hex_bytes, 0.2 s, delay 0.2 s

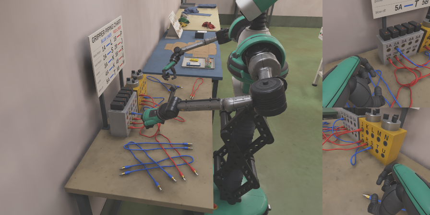R 60 733 1543, 17 87 -47, -93 -1 -37, 12, tips 17 27 106, 18 66 108, 6 43 74, -10 40 66, -21 39 60. L -35 638 902, 10 87 49, 98 1 -21, 13, tips 18 -27 106, 17 -67 108, 6 -43 74, -10 -40 66, -22 -39 59. Base. Camera 818, 0 53 85, 100 0 0

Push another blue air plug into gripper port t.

7BC7F2883800800800DDE800800800800800800800800800800800800800800800800800800800800800DC1800800800800800800800800800800800800800800800800800800
